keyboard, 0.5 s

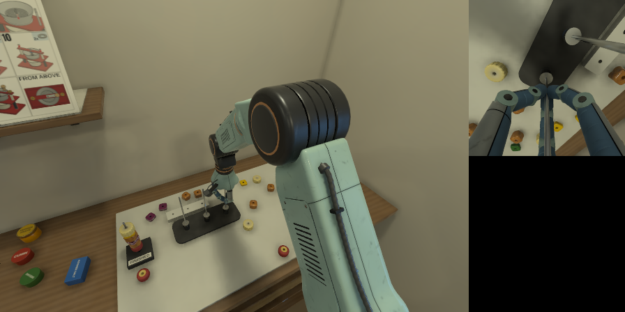R -34 589 499, -1 100 1, -44 -1 90, 0, tips 0 -8 146, 5 5 147, -6 4 146. Base. Camera 695, 0 61 79, 100 0 0

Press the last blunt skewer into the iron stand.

> r18
